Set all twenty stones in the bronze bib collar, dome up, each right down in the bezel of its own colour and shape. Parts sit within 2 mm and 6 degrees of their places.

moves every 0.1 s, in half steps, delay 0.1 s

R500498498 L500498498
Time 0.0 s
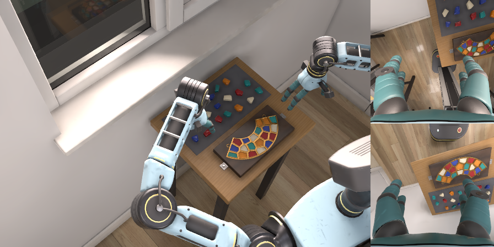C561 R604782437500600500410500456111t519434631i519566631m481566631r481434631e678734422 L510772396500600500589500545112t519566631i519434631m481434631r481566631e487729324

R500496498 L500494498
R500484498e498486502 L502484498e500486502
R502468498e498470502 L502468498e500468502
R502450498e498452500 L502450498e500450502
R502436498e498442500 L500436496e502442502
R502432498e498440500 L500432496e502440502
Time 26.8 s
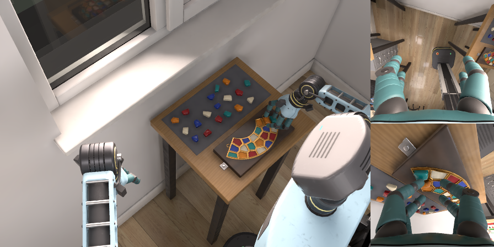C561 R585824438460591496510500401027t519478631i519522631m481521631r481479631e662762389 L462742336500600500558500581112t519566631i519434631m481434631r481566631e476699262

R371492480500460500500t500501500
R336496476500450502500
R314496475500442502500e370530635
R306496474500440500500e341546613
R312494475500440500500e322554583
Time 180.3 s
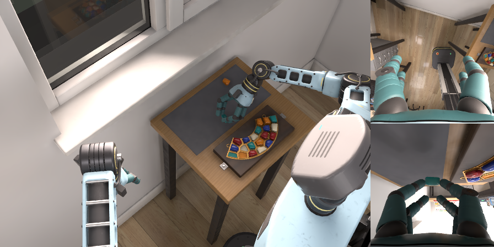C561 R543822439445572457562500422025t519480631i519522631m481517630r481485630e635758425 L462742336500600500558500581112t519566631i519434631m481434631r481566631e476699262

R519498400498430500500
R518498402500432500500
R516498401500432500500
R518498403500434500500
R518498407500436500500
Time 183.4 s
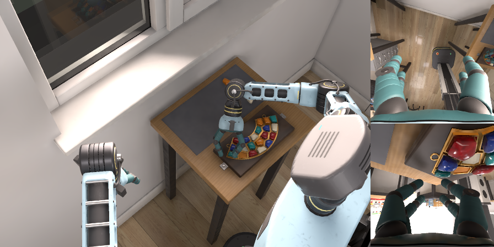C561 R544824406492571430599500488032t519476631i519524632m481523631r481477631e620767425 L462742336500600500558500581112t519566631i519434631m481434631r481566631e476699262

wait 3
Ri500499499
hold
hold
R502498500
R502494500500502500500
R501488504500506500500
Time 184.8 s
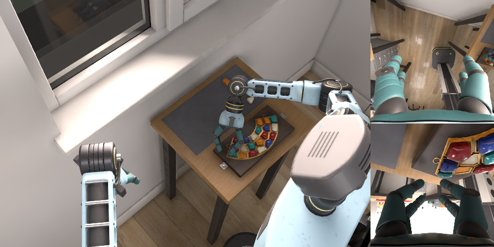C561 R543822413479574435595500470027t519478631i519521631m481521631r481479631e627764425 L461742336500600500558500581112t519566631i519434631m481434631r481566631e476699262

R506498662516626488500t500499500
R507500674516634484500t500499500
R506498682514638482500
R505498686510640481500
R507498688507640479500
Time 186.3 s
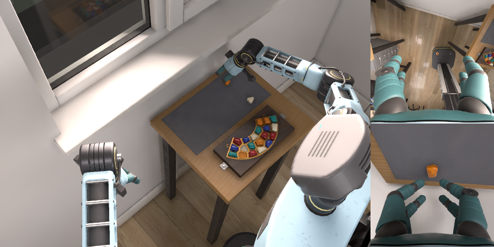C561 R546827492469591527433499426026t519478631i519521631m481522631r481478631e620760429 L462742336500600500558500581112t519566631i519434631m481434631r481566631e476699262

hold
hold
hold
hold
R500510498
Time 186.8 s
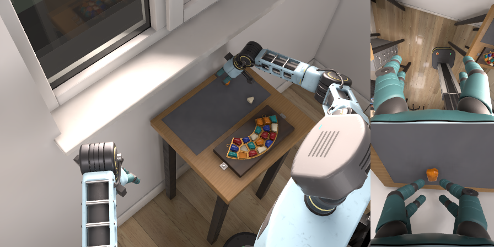C561 R546829492470591527433500426026t519478631i519521631m481522631r481478631e620761429 L462742336500600500558500581112t519566631i519434631m481434631r481566631e476699262

R500522496
R500526496
R500522498i500498499
Rt500503499i500494498m500496499r500504499
R502506498t500505500i500495500m500496500r500504500
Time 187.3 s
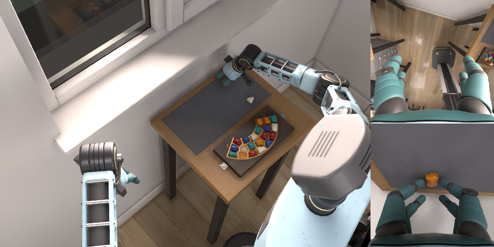C561 R546833492470591527433500426025t519479631i519520631m481522631r481479631e618763428 L462742336500600500558500581112t519566631i519434631m481434631r481566631e476699262

hold
Rt500504501i500497501m500497501r500503501
Rt500499500i500501500m500496500r500504500
Rt500501500i500499500m500500501r500501500
Rt500504499i500495498m500497499r500503499
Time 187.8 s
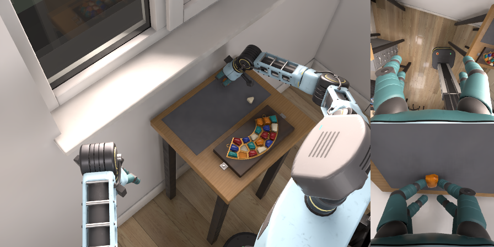C561 R546834492470591527433500426019t518482631i519517631m481517631r481484631e618763428 L462742336500600500558500581112t519566631i519434631m481434631r481566631e476699262

Rt500504499
R500498498t500504499i500494499m500497499r500503499
R500490498t500504499
R500476498
R500460496500496500500
R502448486500486500500
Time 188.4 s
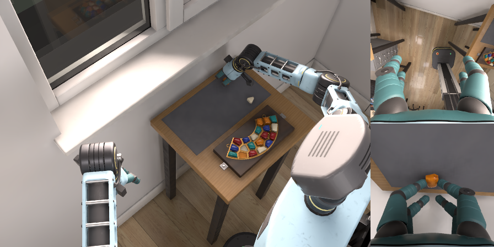C561 R546831492470591527433500426017t518483631i519517632m481514630r481487630e619762429 L462742336500600500558500581112t519566631i519434631m481434631r481566631e476699262

R503444474500470500500
R504454454500448500500
R506468436500428500500
R505482424500414500500
R508492416500404500500e529488498
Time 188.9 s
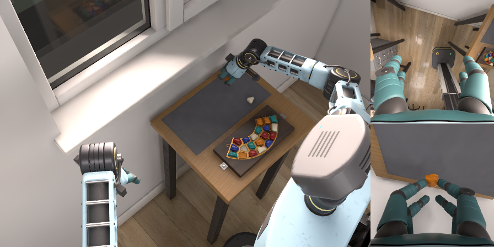C561 R546823485464591518457501410017t518483631i519517632m481514630r481487630e625757430 L462742336500600500558500581112t519566631i519434631m481434631r481566631e476699262

R509498414498400500500
R509498412498398500500
R511498413498398502500
R513498411500398502500
R515498411500398502500
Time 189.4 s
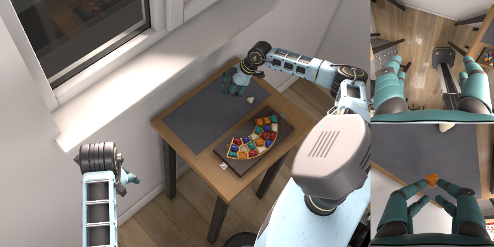C561 R548823467461591489528500404017t518483631i519517632m481514630r481487630e630755429 L462742336500600500558500581112t519566631i519434631m481434631r481566631e476699262

R515498413500398500500
R517498413498398500500
R517500415498398500500
R519500416498398500500
R519498416500398500500
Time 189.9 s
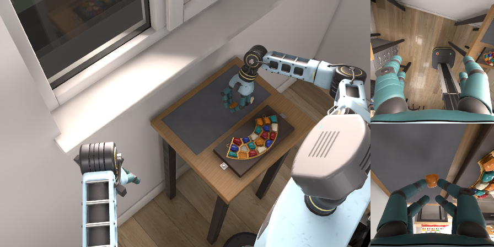C561 R551823451475591469578500438017t518483631i519517632m481514630r481487630e629755430 L462742336500600500558500581112t519566631i519434631m481434631r481566631e476699262

R520498418500400500500
R520498420500400500500
R520498422498400498500
R520498422498400498500
R520498424498400498500
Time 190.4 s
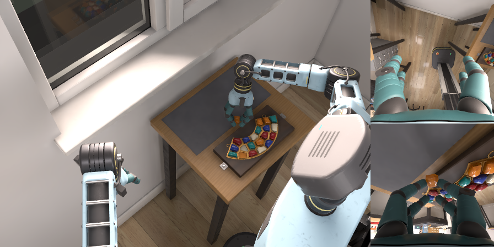C561 R555823435500592460600500502017t518483631i519517632m481514630r481487630e625756430 L462742336500600500558500581112t519566631i519434631m481434631r481566631e476699262

R519500426500400500500
R519498428500400500500
R519498428500400500500
R519498430498400500500
R517498430498400500500
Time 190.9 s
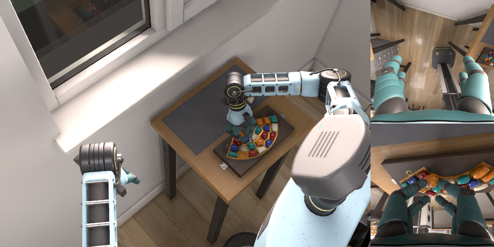C561 R559823420528592471572500570017t518483631i519517632m481514630r481487630e619759430 L462742336500600500558500581112t519566631i519434631m481434631r481566631e476699262

R515500431498402498500
R512500435500408500500e466510500
R511502447500422500500e470506500
R509504459500440500500
R507508475500462500500i499494498
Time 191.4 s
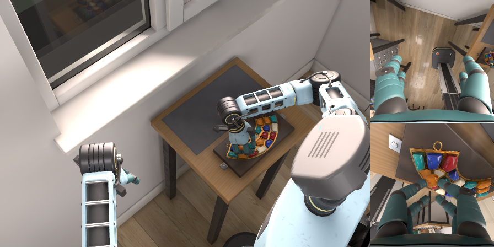C561 R562823409540591492520500598017t518483631i519517632m481514630r481487630e614761430 L462742336500600500558500581112t519566631i519434631m481434631r481566631e476699262

R506514487
R503516494
R502516496
R500512498
hold
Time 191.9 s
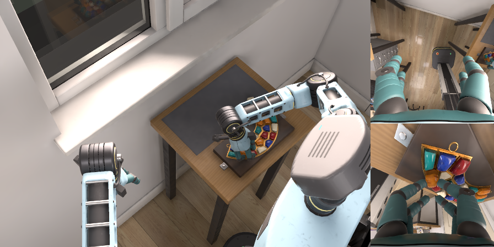C561 R562826407540591495512500599017t518483631i519517632m481514630r481487630e613762429 L462742336500600500558500581112t519566631i519434631m481434631r481566631e476699262

R502502498500500500500
R502500498
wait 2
R502506500500498500500
R504512500500496500500t500502500i500495498
R504512500t500501500i500498499
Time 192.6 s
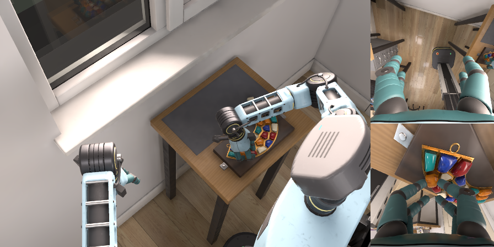C561 R562827407540591495512500599017t518483631i519517632m481514630r481487630e613763429 L462742336500600500558500581112t519566631i519434631m481434631r481566631e476699262

R502510498t500499500i500501500m500501500r500499500
Rt500497499i500504500m500503500r500497500
R502500498i500503500
R502492500t500498500
R502482502t500500501
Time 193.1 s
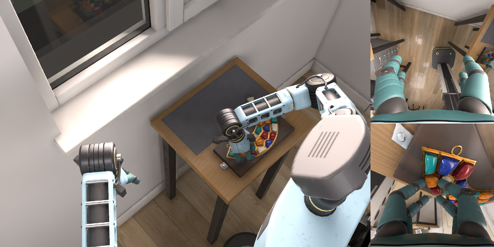C561 R562829407541591496510500599022t518480631i519519631m481516630r481485630e612763429 L462742336500600500558500581112t519566631i519434631m481434631r481566631e476699262

R503476508t500501500i500501500m500502500r500498500
R504476515t500501500m500502501r500497501
R503484523m500502501
R503492527m500502501
R503502523
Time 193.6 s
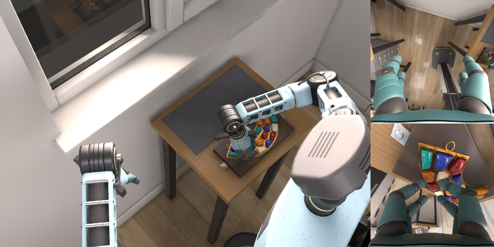C561 R562825409540591496510500599023t518481631i519520631m481518631r481482630e613761430 L462742336500600500558500581112t519566631i519434631m481434631r481566631e476699262

R504508515i500499500r500499500
R503508506
hold
hold
hold
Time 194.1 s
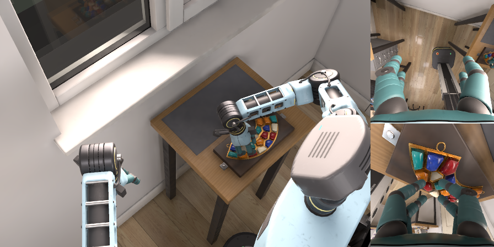C561 R563826412540591496510500599023t518480631i519520631m481519631r481481631e614760431 L462742336500600500558500581112t519566631i519434631m481434631r481566631e476699262

hold
R502502500
R502498500t501500500
R503492504500504500500
R506486515500510500500t501495500i500505500m500505500r500495500
R511484542500528500500
R517486571502550500500t500496500
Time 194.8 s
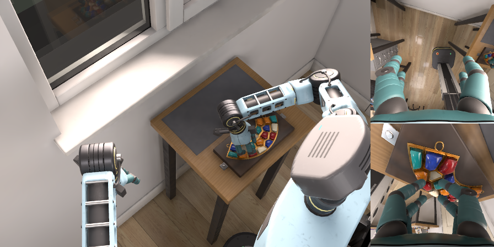C561 R563824414540591494513500599026t519478631i519521631m481521631r481479631e615759431 L461742336500600500558500581112t519566631i519434631m481434631r481566631e476699262

R525492610500576498500
R529496643500598500500
R532498665500612500500
R533498675502618500500
R531496671502614500500
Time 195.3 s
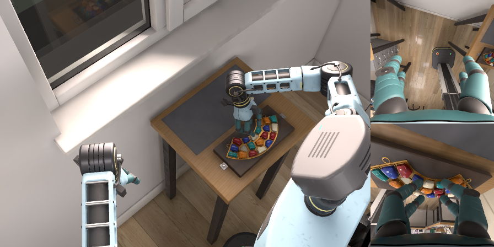C561 R567823437532591473564500577032t519476631i519524631m481524631r481476631e622752433 L462742336500600500558500581112t519566631i519434631m481434631r481566631e476699262

R529498659502606500500
R522502628502586500500
R517508593502562500500
R510518552502536500500
R505526525504518499500
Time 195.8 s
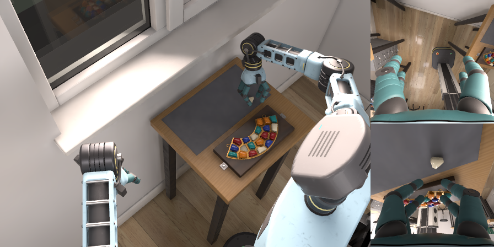C561 R571824463511591460596500527032t519476631i519524631m481524631r481476631e619752434 L462742336500600500558500581112t519566631i519434631m481434631r481566631e476699262

R503530506
R502528500
R500520498502500500500
hold
R500504498
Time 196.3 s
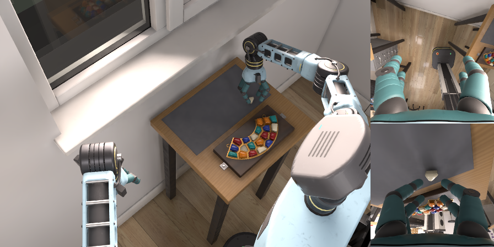C561 R572829466508591460598500519032t519476631i519524631m481524631r481476631e616754434 L462742336500600500558500581112t519566631i519434631m481434631r481566631e476699262

hold
hold
hold
R498510498
R499520496
R499524496
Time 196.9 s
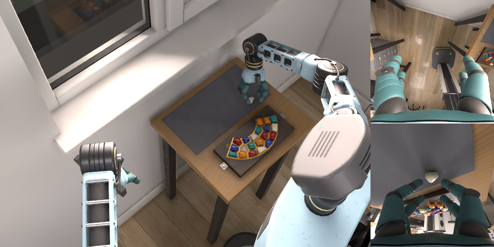C561 R572830466508591460598500519032t519476631i519524631m481524631r481476631e615755434 L462742336500600500558500581112t519566631i519434631m481434631r481566631e476699262

R500522498t500501500i500498500m500499500
R500514498500500500500i500499500r500501500
Rt500505500i500494500m500495500r500504500
Ri500494500m500495500
Rt500505500m500495500r500504500
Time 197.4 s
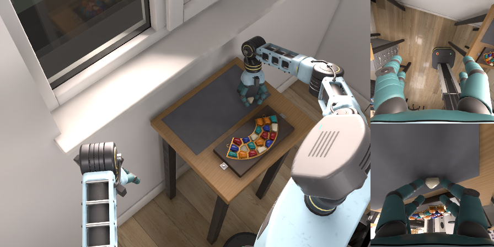C561 R572834466508591460598500519028t519478631i519523631m481522631r481477631e613756433 L462742336500600500558500581112t519566631i519434631m481434631r481566631e476699262

Rt500504500m500496500r500504501
Rt500501500i500496499r500501500
Rt500503499i500493498m500496499r500503499
hold
R500498498t500504499i500492498m500496499r500504499
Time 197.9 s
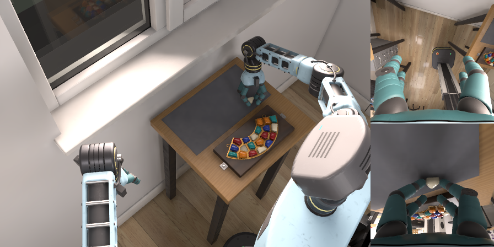C561 R572834466508591460598500519024t519480631i519521632m481516631r481482631e613756433 L462742336500600500558500581112t519566631i519434631m481434631r481566631e476699262

R500492498m500497499
R500476496
R501460494
R500448484500508500500
R498446471500520500500
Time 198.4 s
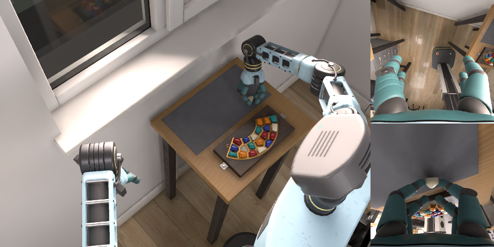C561 R571830466508591460598500519023t519480631i519520631m481513630r481485630e616754434 L462742336500600500558500581112t519566631i519434631m481434631r481566631e476699262

R492456451500536500500
R486468434500548502500
R484482419498558502500
R481490411498564502500
R479496409498566500500
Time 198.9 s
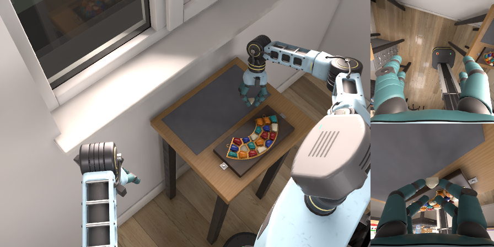C561 R569824457499592460600500497023t519480631i519520631m481513630r481485630e627749433 L462742336500600500558500581112t519566631i519434631m481434631r481566631e476699262

R479498407498568500500
R479498407498568502500
R479498409498568502500
R481498409498568502500
R481498409498568502500
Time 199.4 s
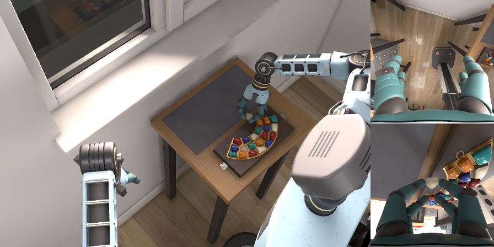C561 R565823440482592465589500454023t519480631i519520631m481513630r481485630e638739432 L462742336500600500558500581112t519566631i519434631m481434631r481566631e476699262

R481498409498568502500
R481498411498568502500
R483498411498566502500
R484498415498562502500
R485498428498552502500
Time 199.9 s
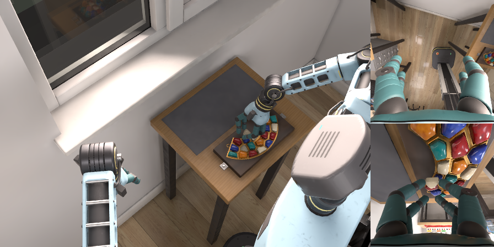C561 R560823422467592478555501417023t519480631i519520631m481513630r481485630e642730431 L462742336500600500558500581112t519566631i519434631m481434631r481566631e476699262

R489500444498542502500
R492504465
R496510481498514502500
R499512492
R500510496
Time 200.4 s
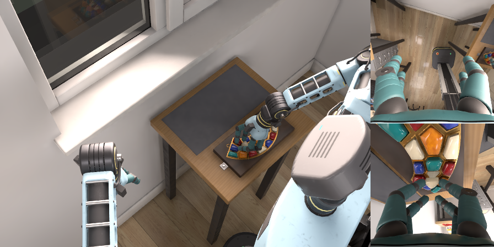C561 R558824413462591485536500407023t519480631i519520631m481513630r481485630e642732431 L462742336500600500558500581112t519566631i519434631m481434631r481566631e476699262

R502506498
R502504498
hold
hold
hold
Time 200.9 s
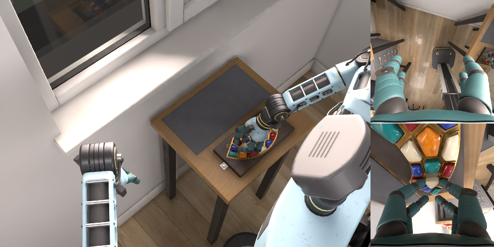C561 R558826413462591485535500406023t519480631i519520631m481513630r481485630e642733431 L462742336500600500558500581112t519566631i519434631m481434631r481566631e476699262

R502502500502502500500
R502506500502504500500t500503499i500496499
R502508500t500501500i500499500
Rt500499500i500501500m500501500r500499500
R500504498t500497500i500503500m500504500r500496500
R500500498t500497500
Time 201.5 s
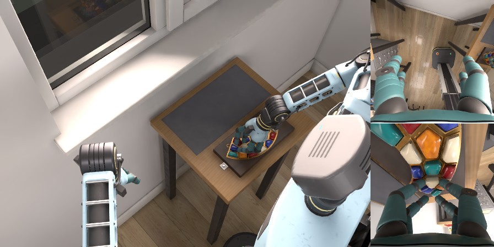C561 R558827414461591486534500406025t519480631i519521632m481513630r481485630e642734431 L462742336500600500558500581112t519566631i519434631m481434631r481566631e476699262

R500496498
R500490502t500497500
R495486507
R490484515t499500500m500504501r500498501
R487488523t500501500i500499500r500497501
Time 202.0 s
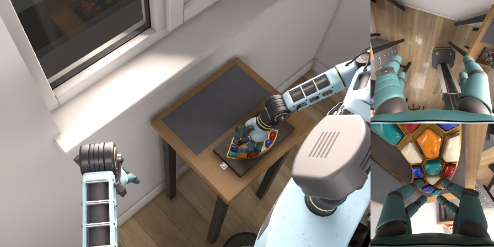C561 R558826414461591487534500406030t519476631i519523632m481517630r481481630e642733431 L462742336500600500558500581112t519566631i519434631m481434631r481566631e476699262

R486494529m500504501
R489502523m500503501
R492508515
R495508505500500500500r500499500
Rm500501500
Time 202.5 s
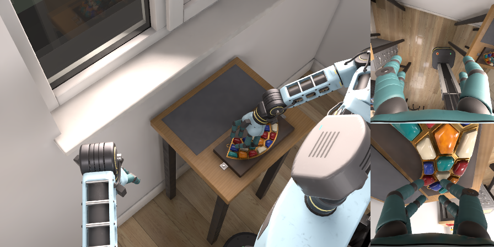C561 R555825419461591486534500406028t519477631i519522631m481521631r481479631e641735431 L462742336500600500558500581112t519566631i519434631m481434631r481566631e476699262

hold
hold
hold
R502498500
R502492500
R502472498i500500499
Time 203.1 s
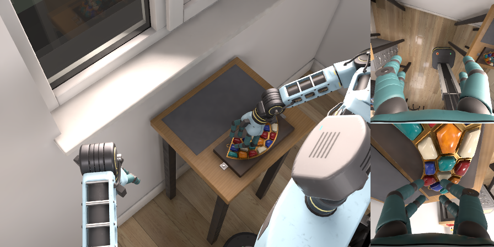C561 R555825419462591486534500406029t519477631i519522631m481522631r481478631e641735431 L462742336500600500558500581112t519566631i519434631m481434631r481566631e476699262

R504450499t500494500i500506499m500506500r500494500
R515424506502500498500t500485500i500515500m500515500r500485500
R530410516502500496500
R554410535503500492500r500489500
R578420552503500488500
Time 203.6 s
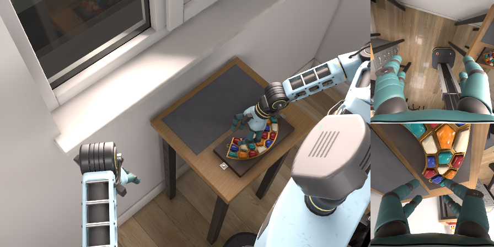C561 R557816420462592487533501406050t519466631i519532631m481532631r481468631e642725431 L462742336500600500558500581112t519566631i519434631m481434631r481566631e476699262

R600444567504500484500
R615466577506500483500
R623488582506500481500
R621500584506500483500
R609506576506500483500
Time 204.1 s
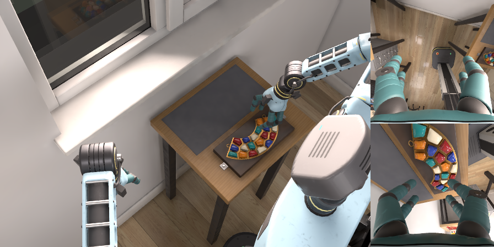C561 R578805434472596491533500406058t519462631i519537631m481537631r481463631e645698423 L462742336500600500558500581112t519566631i519434631m481434631r481566631e476699262

R593508562506500487500
R567506543503500488500
R543504526
hold
hold
